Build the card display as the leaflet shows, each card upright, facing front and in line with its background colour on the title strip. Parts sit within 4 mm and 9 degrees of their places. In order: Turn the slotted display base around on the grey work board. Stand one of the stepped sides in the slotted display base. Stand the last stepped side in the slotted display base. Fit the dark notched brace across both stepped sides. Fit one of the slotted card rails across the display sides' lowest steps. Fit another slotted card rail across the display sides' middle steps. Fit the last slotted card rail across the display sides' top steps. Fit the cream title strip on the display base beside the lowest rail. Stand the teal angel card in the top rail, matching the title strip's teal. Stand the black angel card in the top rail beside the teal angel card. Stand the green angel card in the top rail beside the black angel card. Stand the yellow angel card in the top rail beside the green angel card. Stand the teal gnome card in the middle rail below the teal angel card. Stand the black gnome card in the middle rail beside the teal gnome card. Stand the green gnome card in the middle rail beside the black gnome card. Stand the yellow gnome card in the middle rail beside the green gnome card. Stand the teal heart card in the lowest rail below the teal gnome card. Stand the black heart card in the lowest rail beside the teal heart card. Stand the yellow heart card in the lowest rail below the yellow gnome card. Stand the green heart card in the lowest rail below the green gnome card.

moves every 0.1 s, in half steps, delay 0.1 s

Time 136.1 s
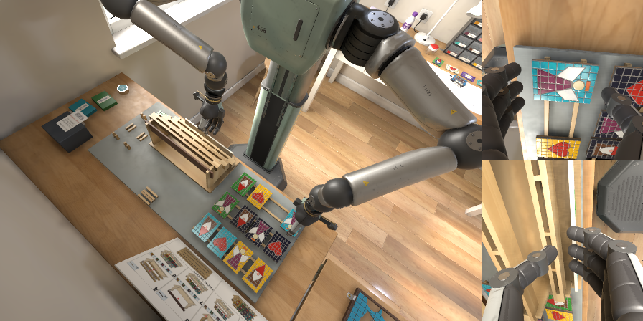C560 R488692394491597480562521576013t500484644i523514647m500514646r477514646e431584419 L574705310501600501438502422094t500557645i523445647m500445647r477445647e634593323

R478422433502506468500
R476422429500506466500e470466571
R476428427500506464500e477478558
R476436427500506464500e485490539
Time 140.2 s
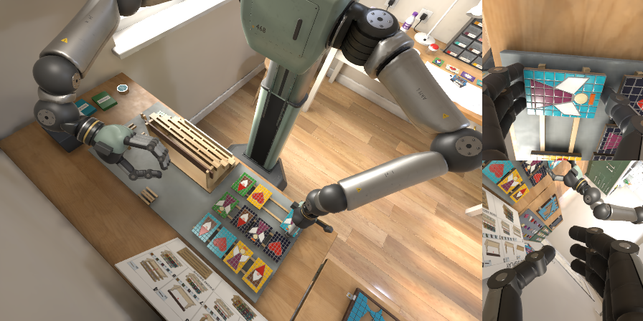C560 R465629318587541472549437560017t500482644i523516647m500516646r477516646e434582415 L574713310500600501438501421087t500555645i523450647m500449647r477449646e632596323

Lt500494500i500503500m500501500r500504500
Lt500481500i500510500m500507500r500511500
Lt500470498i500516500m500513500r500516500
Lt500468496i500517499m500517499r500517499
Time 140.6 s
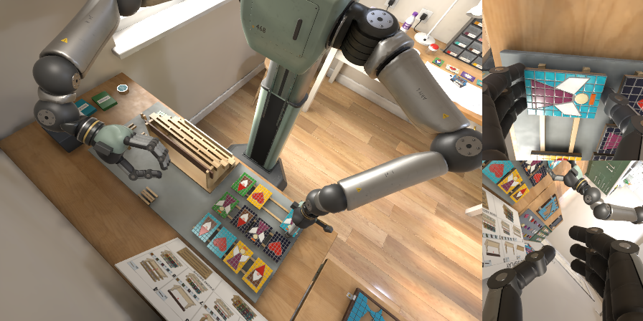C560 R465629318587541472549437560017t500482644i523516647m500516646r477516646e435582415 L574713310500600501438501421084t500552645i523451647m500451647r477451646e632596323

R502500504 Lt500468496i500519499m500519499r500518499
R514504502 L498488502t500468496
R529510497 L494476503498500502500
R543520491 L480458502493502505500
R556524488 L462442502489504507500
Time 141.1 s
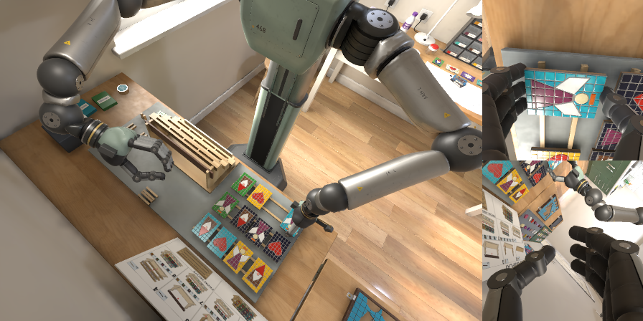C560 R468630317587541472549437560017t500482644i523516647m500516646r477516646e435584415 L573711310499600500438500421083t500552645i523452647m500452647r477451646e633596323

R550522490 L442434499484506512500
R533514494 L429432502480506516500
R516506500 L421430501478506516500
R506500505 L419430501478508516500
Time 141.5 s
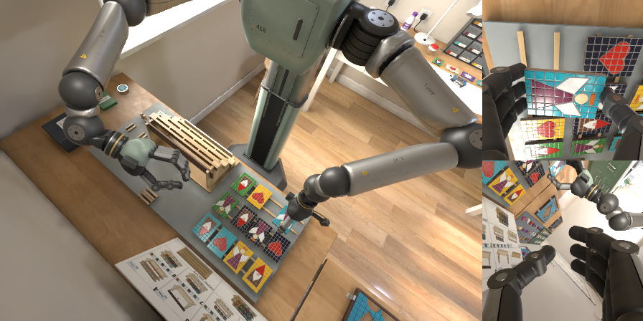C560 R478635314587541472549437560017t500482644i523516647m500516646r477516646e437588413 L561697310490599489436486425083t500552645i523452647m500452647r477451646e634592323

L421432501478508518500
L419432501478508518500e469482486
L421434501478508518500e466478484
L419430501476508517500e462484484
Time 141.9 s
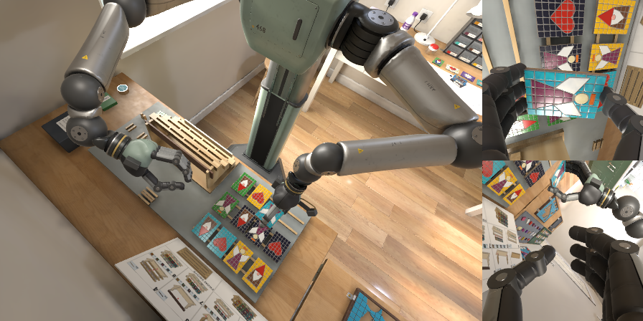C560 R479635314587541472549437560017t500482644i523516647m500516646r477516646e436589413 L544683309477594474435466432083t500552645i523452647m500452647r477451646e630589321

L421432501478508518500e464488484
L421432501478508518500
R500498504 L421432503478508518500
L419432501478508518500
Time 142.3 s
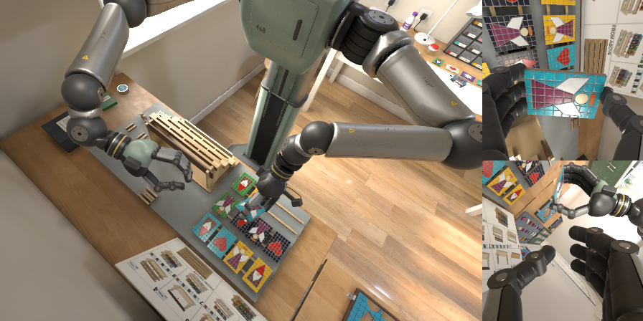C560 R479635314587541472549437560017t500482644i523516647m500516646r477516646e436589413 L526668308463584461437447444083t500552645i523452647m500452647r477451646e622585318

L421434501478508518500
L423434501476508517500
L427436502478508516500
L434440500480506514500e455486493
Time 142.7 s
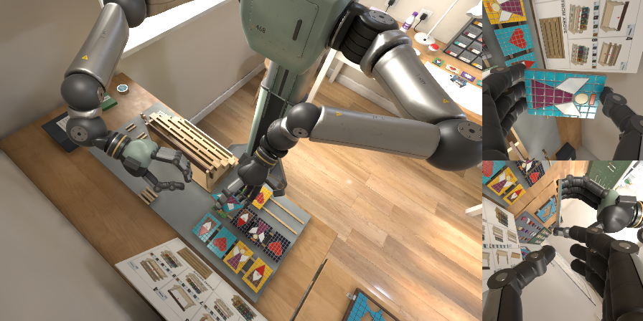C560 R478635314587541472549437560017t500482644i523516647m500516646r477516646e437589413 L508653308450571450442430458083t500552645i523452647m500452647r477451646e612583315

L450454500484504512500e468488496
L468470502491504509500
L486486502496502504500
hold
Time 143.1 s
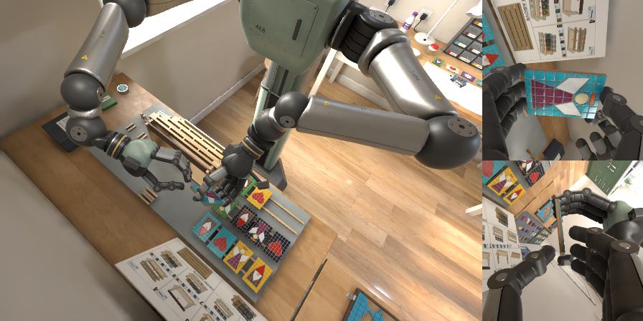C560 R478635314587541472549437560017t500482644i523516647m500516646r477516646e437588413 L496643307443561445447421468083t500552645i523452647m500452647r477451646e605580314

L502498504
hold
R504498504
R512502499500500498500
R523510495i500498500m500499500r500499500
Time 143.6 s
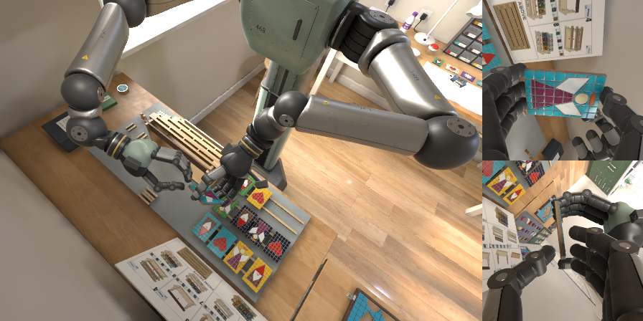C560 R479635314587541472549437560017t500482644i523516647m500516646r477516646e436588413 L496643307442560445447421469083t500552645i523452647m500452647r477451646e604580314

R537516490t500501500i500499500
R544520485t500507498i500496499m500496499r500496499
R540518488t500501500i500499500m500499500r500499500
R529512493t500505498i500497499m500497499r500497499
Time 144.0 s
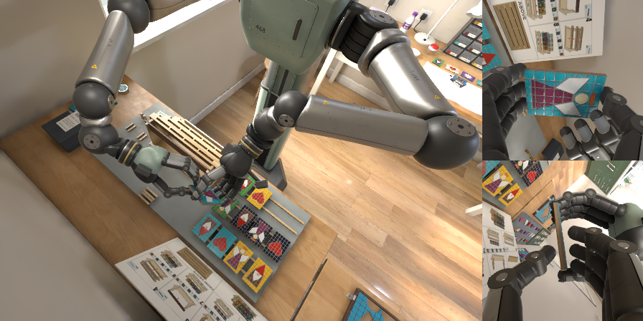C560 R486639311587540473548436560014t500484644i523515646m500515646r477515646e439592410 L496643307442560445447421469083t500552645i523452647m500452647r477451646e604580314

R516504498t500498501i500500501m500500501r500500501
Rt500502501i500496500m500497500r500497500
R502500504m500496501r500497501
Rt500503501i500495500m500495500r500495500
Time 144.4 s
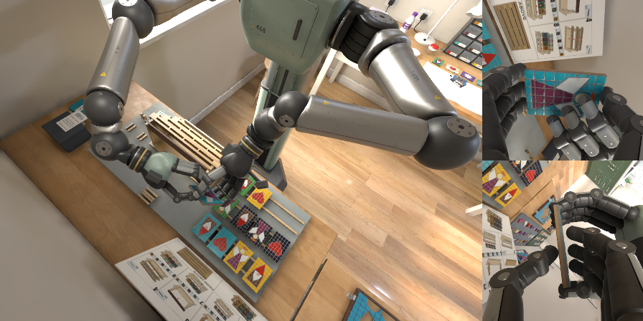C560 R490641309587540472549436560011t500485644i523513647m500514647r477513646e441593409 L496643307442560445447421469083t500552645i523452647m500452647r477451646e604580314

Rt500504500i500495500m500495500r500495500
Rt500504500m500494500r500495500 Lt500475498i500514500m500514500r500513500
R499498506t500502499i500499499m500498499r500499499 L498498504t500492500i500505500m500505500r500504500
R497498508t500512494i500494497m500494497r500494497 L497496506t500501500i500499500m500499500r500499500
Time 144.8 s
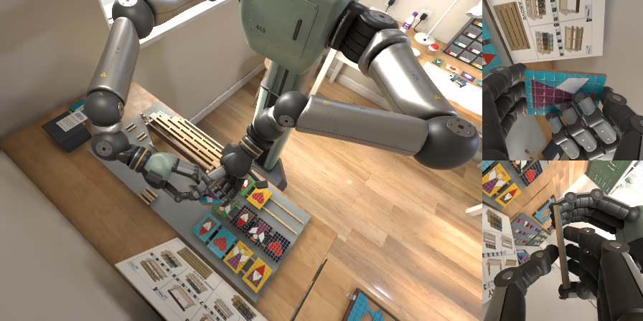C560 R490641309587540472549436560004t500487645i523509647m500509647r477509647e441593409 L496643307442560445447421469083t500552645i523451647m500451647r477451646e604580314

Rt500522488i500489495m500489494r500489495 L497496508
Rt500527484i500486493m500486493r500486493 Li500499500m500499500r500499500
Rt500525485 Lt500501500i500499500m500499500r500499500
Ri500486494 L502498504t500502500i500497500m500497500r500497500
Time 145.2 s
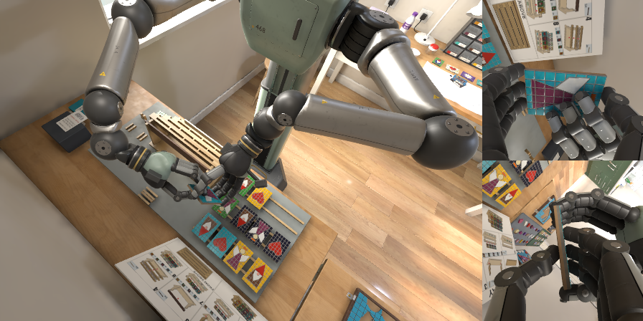C560 R489641309587540472549436560001t500489644i523508646m500508646r477508646e441593409 L496643307442560445447421469087t500554645i523450647m500450647r477449646e603580314

R497500508 L509494509t500506500i500494500m500494500r500494500
R490504513498500502500 L516492516t500505500i500495500m500495500r500495500
R487508527493498507500 L529502528507498495500t500503500i500497500m500497500r500497500
R489512541488498513500 L542520535513494489500t500499500
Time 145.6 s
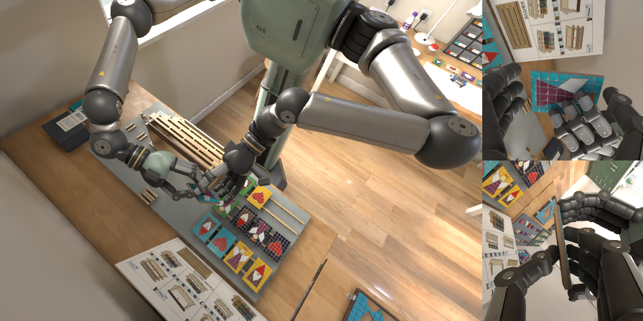C560 R488642311587541472549438561001t500490644i523508646m500508646r477508646e440594410 L498642309443561445447421468096t500559645i523445647m500445647r477445646e604580314

R491516557482498518500 L550544536518492486500
R496518568475496521500e445498572 L556566535524492481500
R500516572475496525500e449494575 L559578527527490479500
R504516573475496527500e456496571 L560582517529490477500
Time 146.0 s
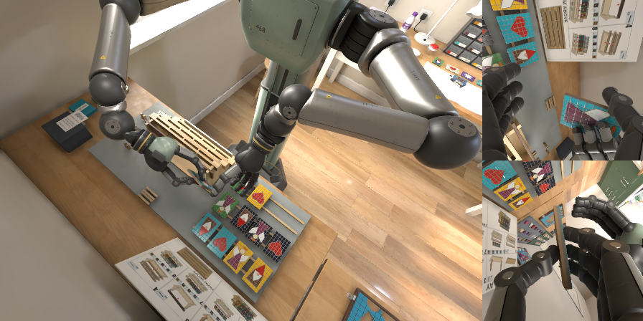C560 R486646323580549467556456570001t500490644i523508646m500508646r477508646e429594423 L510654316454575453440434454095t500558645i523444647m500444647r477444646e605580314

R504516571473496525500e462496572 L560584507529490477500
R502516571473496525500 L559584497529490477500
R502518571475496525500 L556584488529490477500
R502518571475494525500 L553584480529490477500e510524501
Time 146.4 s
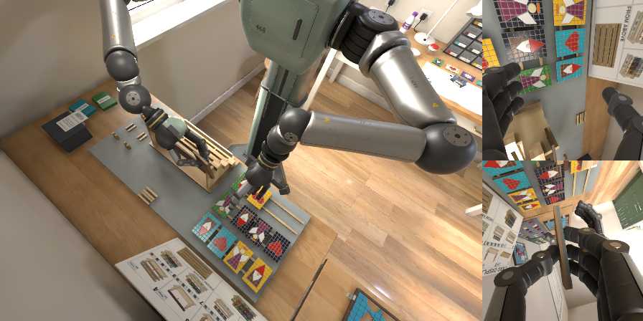C560 R487651338570557458561483578001t500490644i523508646m500508646r477508646e420593440 L523673317471590468435457437095t500558645i523444647m500444647r477444646e609586315

R502518573475494527500 L552586470529490479500e504522502
R502516571475496525500 L549584461529490479500e494522499
R502518571475496525500 L546582453527490479500
R502520567475496523500 L538574450524492481500
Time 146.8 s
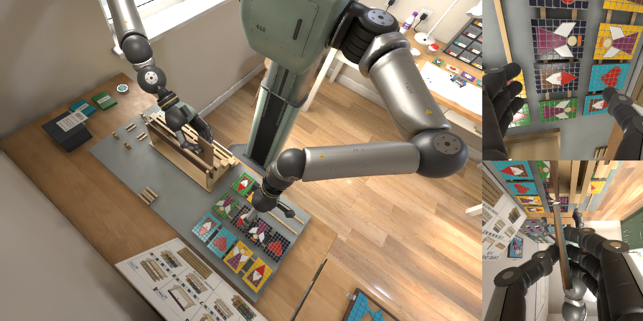C560 R487655353560562448559510580001t500490644i523508646m500508646r477508646e416592456 L534693310489599487435483426095t500558645i523444647m500444647r477444646e611591315

R502522555480496520500 L533560456522492484500
R502526538484498514500 L524544467516494488500
R502522518491498509500 L512522481
R503516506
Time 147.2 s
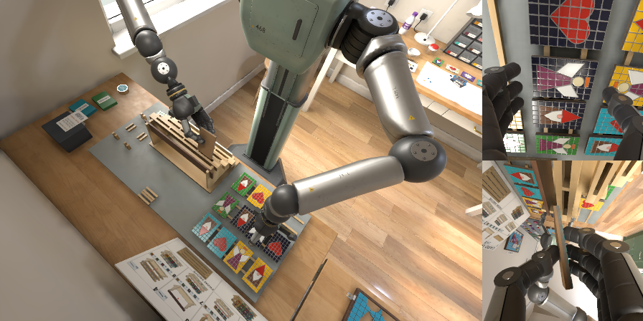C560 R487661363552561441555529579001t500490644i523508646m500508646r477508646e414595469 L541705301500600501438501421095t500558645i523444647m500444647r477444646e604596315

R502508500
L502498502500500500500
Rt500524487i500485493m500485493
hold
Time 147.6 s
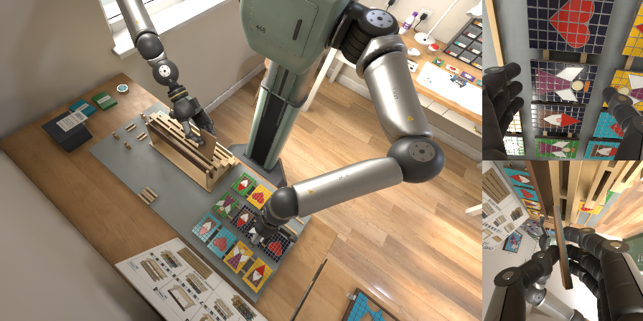C560 R487663362552562441554530579001t500490644i523508646m500508646r477508646e415596469 L541705300500600501438501421095t500558645i523444647m500444647r477444646e604597315

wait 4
R502496502
hold
R500498502
hold
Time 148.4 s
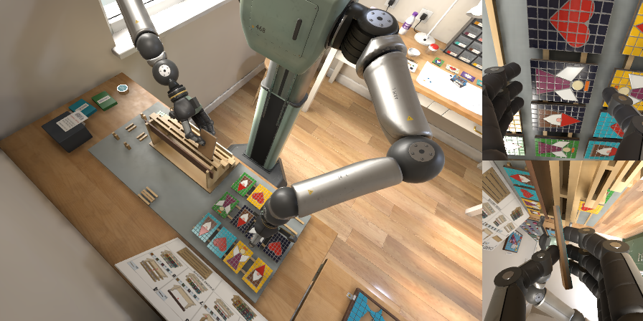C560 R487662362552562441554530579001t500490644i523508646m500508646r477508646e415596469 L541705300500600501438501421095t500558645i523444647m500444647r477444646e604597315

R502502502 L500502502
R506508505502498500500 L500508502
R507512505504496498500 L500518504
R504510502 L500528504498500500500
R502506504 L502528502
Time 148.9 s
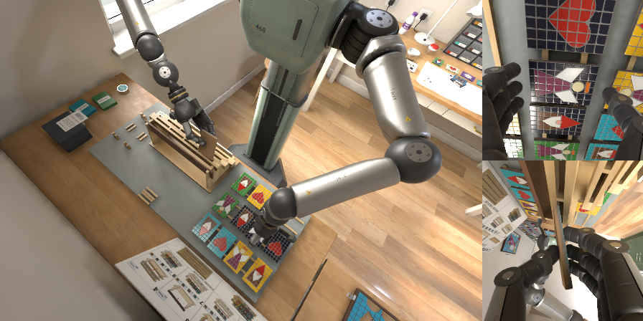C560 R487664363553562443553528580001t500490644i523508646m500508646r477508646e415597468 L540708301500600501438501421095t500558645i523444647m500444647r477444646e603598315

R501502510 L502520502
R501500508506498501500 L502512502t500496500i500503500m500503500r500504500
R500500498518496498500 L502506504t500494500i500505500m500504500r500506500
R499500490527498497500 L502502502t500495500m500504500
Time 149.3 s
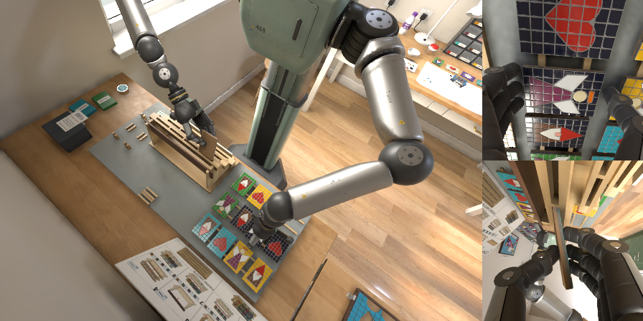C560 R487665364554563444552527581001t500490644i523508646m500508646r477508646e415597468 L540713301500600501438501421095t500557645i523445647m500445647r477445646e601601315

R500504486526502499500 Li500505500m500504500r500506500
R501504490518502500500 Li500505500m500504500r500501500
L502500502t500502500i500505500m500505500
Li500500501
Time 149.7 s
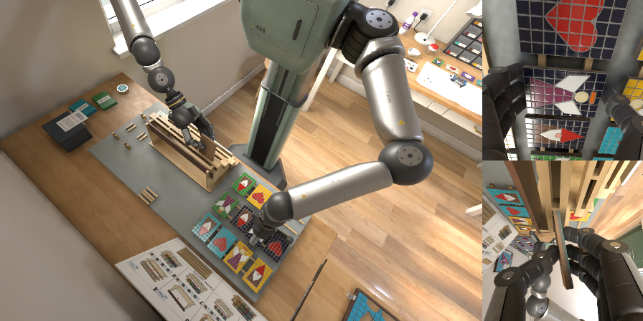C560 R487666361555571456553511584001t500490644i523508646m500508646r477509646e415594458 L540713301500600501438501421088t500554645i523449647m500448647r477450646e602601315

Li500499500m500505500
Li500499500m500505500
Lt500493500i500502500m500502500r500503500
Lt500480500i500509500m500508500r500509500
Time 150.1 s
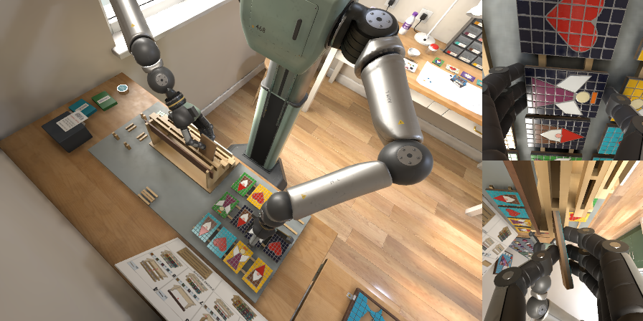C560 R487666361555571456553511584001t500490644i523508646m500508646r477509646e415593458 L540713301501600501438501421087t500556645i523450647m500451646r477449646e601601315

R500500498504502496500t500512494i500493497m500492497r500493497 L500494502t500469498i500515500m500514500r500515500
R495506491513504489500t500501500i500499500m500499500r500499500 L498484502t500467496i500517499m500518499r500517499
R493508489514508487500t500499500i500501500m500501500r500501500e504502482 L490464503495502506500t500467496i500518499m500519499r500519499
R494502495505512494500e500498498 L479442506489504509500m500519499
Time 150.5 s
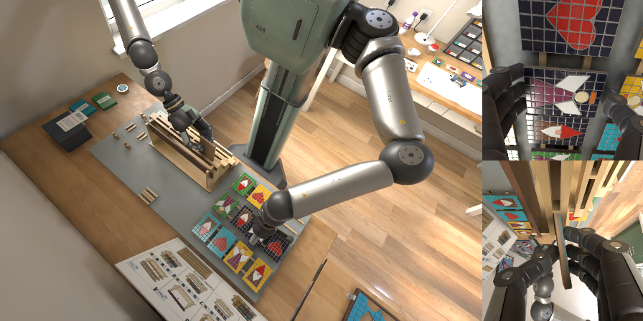C560 R487667360557571459555503584003t500488644i523509647m500509647r477509646e416594456 L540711301500600500438500421083t500552645i523451647m500451646r477451646e601600315

R498498502498514500500t500500499i500501499m500501499r500501499 L467424510482506514500
R500498504496512500500t500500499m500501500r500502500 L454416513476508517500
R500496504496512502500t500498499i500502500m500502500r500503500 L444410512471510521500
R498496504493512505500t500495500i500506500m500506500r500505500 L442414511471512521500e506466499
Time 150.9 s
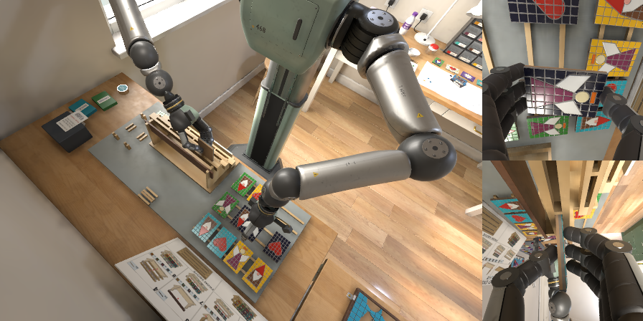C560 R486667359554570454563503578006t500487644i523510646m500510646r477511646e416594458 L531694302488598485435481426083t500552645i523452647m500452647r477452646e607594315

R495492507493508505500t500494500r500505500 L442414511471510521500
R493486509t500496501 L442414513471510523500
R487472511500500500500t500499501 L442414513471510523500
R482458514502500498500 L444414512471510523500
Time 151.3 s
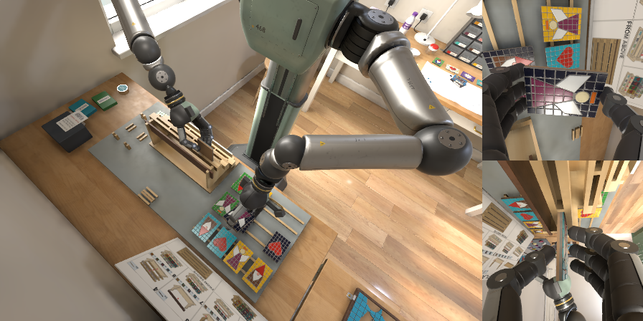C560 R484665360550570449566507575016t500482644i523516646m500516646r477516646e415594461 L518676304470589466435455438083t500552645i523452647m500452647r477452646e609588315

R481444504503500494500 L442414513471512523500
R483436486507500489500 L444414514473510521500
R488436462510500483500 L444416512473510521500e480478496
R494446445515502478500 L447422508473510521500e482480496
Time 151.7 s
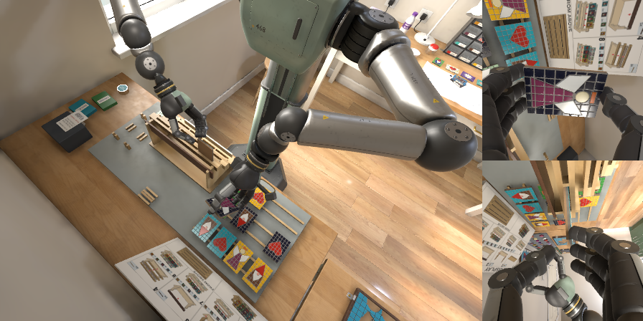C560 R480652359555568452567500575016t500482645i523516646m500516646r477516646e414589464 L505656307453574452440434455083t500552645i523452647m500452647r477452646e607584314

R496458431519502474500 L457436507478508518500
R497468421519500472500 L471452505484506512500
R497476419520500470500 L485472504491502509500
R497478421519502472500 L496488504496500504500
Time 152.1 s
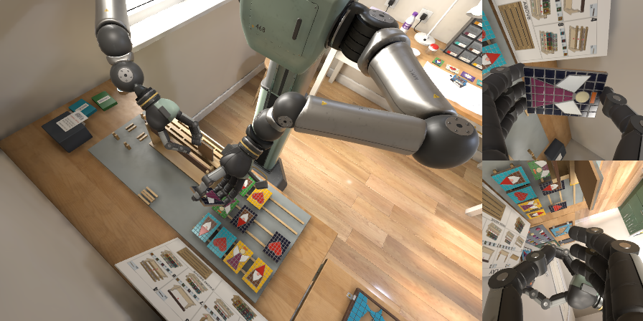C560 R479644343568562460564476573016t500482645i523516646m500516646r477516646e417587450 L496644307443561445446422469083t500552645i523452647m500452647r477452646e604580314

R497478421519502472500
R497480423520502470500
R497478423517502472500
R496480427517504474500
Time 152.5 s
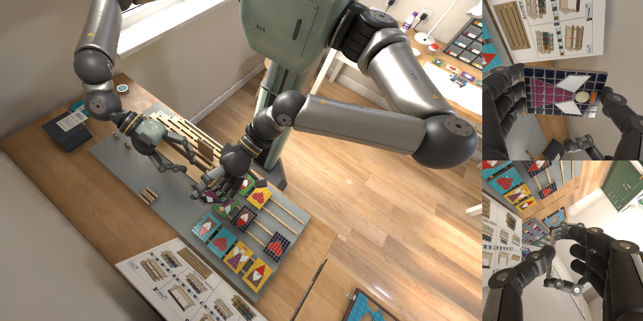C560 R478639326581550469556451566016t500482645i523516646m500516646r477516646e424589430 L496643308443560444447421469083t500552645i523452647m500452647r477452646e603580314

R497482441515504478500
R499486460510502485500
R498490480505502493500
hold
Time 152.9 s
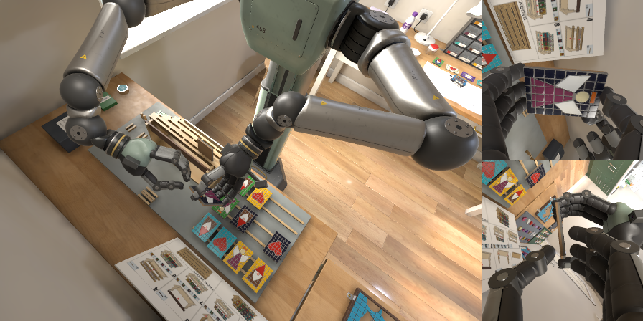C560 R478636314587541472549437560016t500482645i523516646m500516646r477516646e436589414 L496644307443560444447421469083t500552645i523452647m500452647r477452646e603580314

R500498504
hold
hold
hold
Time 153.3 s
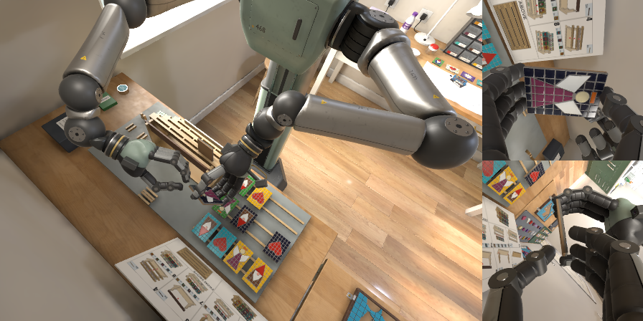C560 R477635313587540472549436560016t500482645i523516646m500516646r477516646e437589412 L496643308443560444447421469083t500552645i523452647m500452647r477452646e603580314

hold
R502500504
R501500506
hold
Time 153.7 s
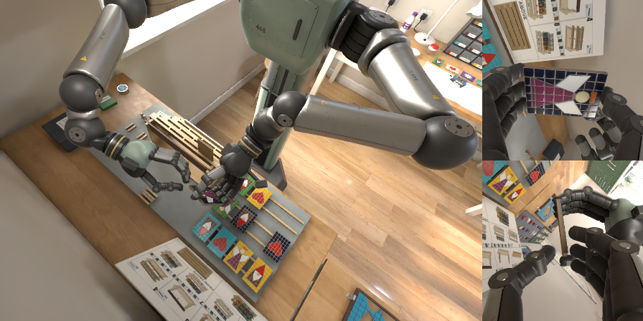C560 R477636313587540472549437560016t500482645i523516646m500516646r477516646e437589412 L496643307443560444447421469083t500552645i523452647m500452647r477452646e603580314

hold
hold
R512502499
R525508497t500501500i500499500m500499500r500499500
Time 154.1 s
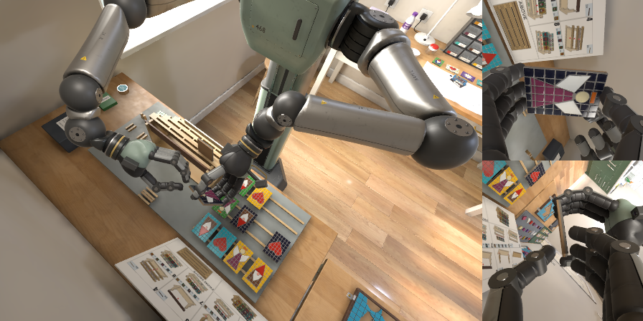C560 R478636313587540472549437560016t500482645i523516646m500516646r477516646e437589413 L496643308443560444447421469083t500552645i523452647m500452647r477452646e603580314

R541516493t500502499i500500501r500500501
R550520488502502500500t500507497i500498499m500497499r500498499
R546518489t500501500i500501500m500501500r500501500
R535512494500502502500t500504499i500498499m500498499r500498499
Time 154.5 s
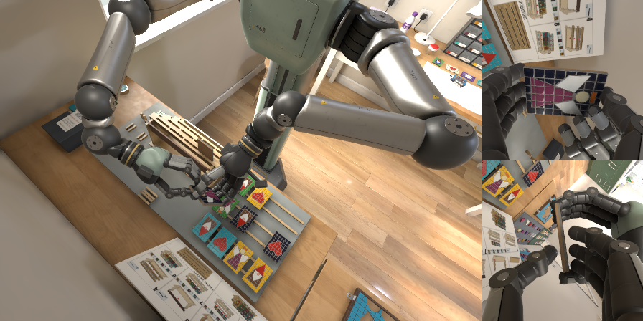C560 R486640310587541472549436559012t500486644i523515646m500515646r477515646e439592411 L496643307443560444447421469083t500552645i523452647m500452647r477452646e603580314

R518506498500502502500t500498502i500500501m500500501r500500501
R508502501t500502501i500497501m500496501r500496501
Rt500503501i500496501
Rt500504500i500495500m500495500r500495500
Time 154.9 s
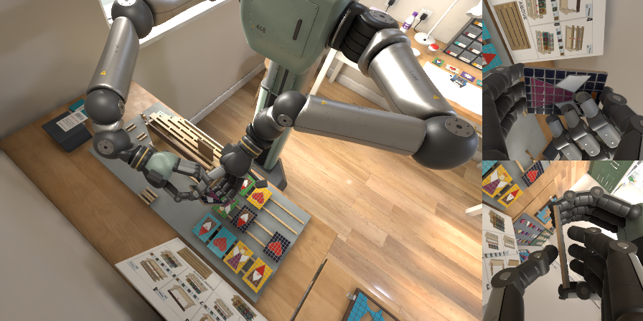C560 R490641309586541471550436558010t500486645i523514647m500513647r477514647e440594409 L496643308443560444447421469083t500552645i523452647m500452647r477452646e603580314

Rt500505500i500494500m500494500r500494500
Rt500499500i500494500m500494500r500494500 Lt500475498i500513500m500514500r500513500
R499498506t500499500i500494500m500499500r500499500 L499498506t500492500i500505500m500505500r500505500
R499500508t500510496i500496498m500495498r500495498 L497498508t500501500i500499500m500499500r500499500
